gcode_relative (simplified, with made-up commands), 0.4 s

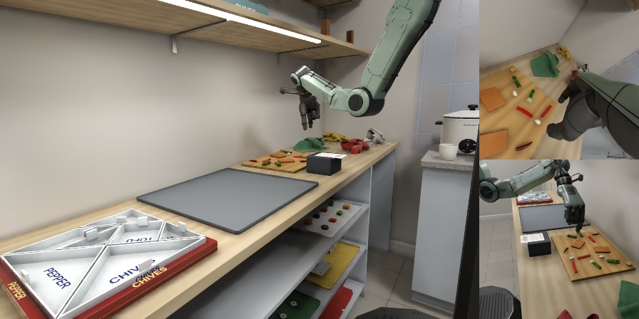R 583 -299 185, -3 -1 -100, 12 -99 1, 36, tips 19 18 149, 20 94 150, 8 52 89, -13 48 79. Base. Camera -51 997 333, 63 -75 -21, -77 -63 -4

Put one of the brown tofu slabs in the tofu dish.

G91 G1 X51.9 Y76.3 Z29.8 A-0.1 B-1.1 C30.6 S36.6
